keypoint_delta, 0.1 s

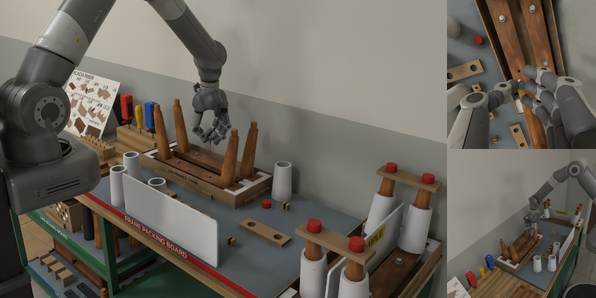R -47 514 1335, -2 98 17, 89 -6 45, 9, tips 0 -17 175, 30 11 177, 0 16 178, -30 11 177. Base. Camera 1515, 0 39 92, 100 0 0

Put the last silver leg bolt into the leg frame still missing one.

R501543498508500505492501497t500503499i500500500m500494498r500500500 B500500500
